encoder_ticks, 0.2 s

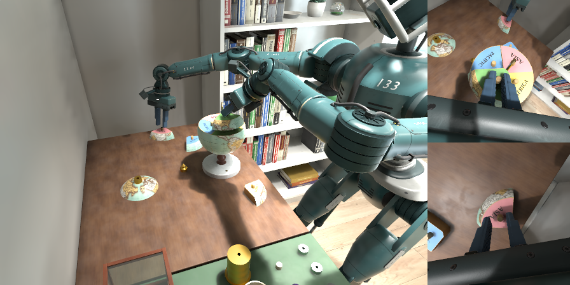R joints 87 47 -105 31 -67 74 -59, 577 -529 60, 13 10 -99, 64 -77 0, 26. L joints 97 3 -87 99 -110 57 44, 416 -201 240, 33 -61 -72, -87 -49 1, 11. Torso joints 317. Base. Camera 704 518 616, -27 -80 -53, -95 32 -1
3039,2586,848,2399,1280,2892,1377,26,3155,2084,1062,3172,792,2699,2544,11,317,0,0,2048

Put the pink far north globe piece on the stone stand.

3020,2575,854,2376,1286,2884,1362,26,3151,2078,1057,3170,777,2695,2551,0,317,0,0,2048
